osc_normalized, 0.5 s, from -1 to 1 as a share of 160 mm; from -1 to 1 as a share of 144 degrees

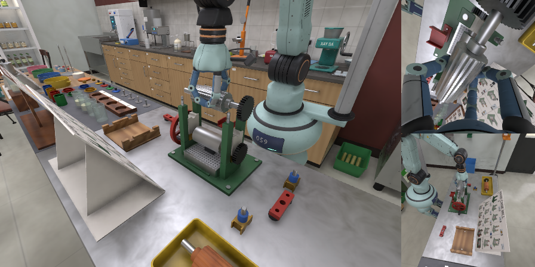R 385 -35 227, -1 -3 -100, 100 1 -1, 36, tips 0 -44 146, 6 16 139, -6 16 139. Base. Camera 751 278 424, -61 -59 -52, -69 72 -1

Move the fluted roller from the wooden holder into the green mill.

[-0.002, -0.001, -0.338, 0.000, 0.000, 0.000, 0.70, 0.000, 0.000, 0.000, -0.007, -0.005, -0.006, 0.001, -0.006, 0.004, 0.000, 0.000, 0.000]
